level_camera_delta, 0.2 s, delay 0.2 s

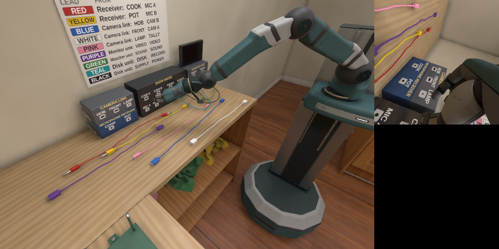R -130 396 701, -71 45 54, -64 -8 -76, 15, tips 15 25 124, 16 68 125, 7 43 74. Base. Camera 540, 0 62 79, 100 0 0

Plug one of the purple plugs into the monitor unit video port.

R501499500500500500501t500500500i500500500m499500500 B532500501
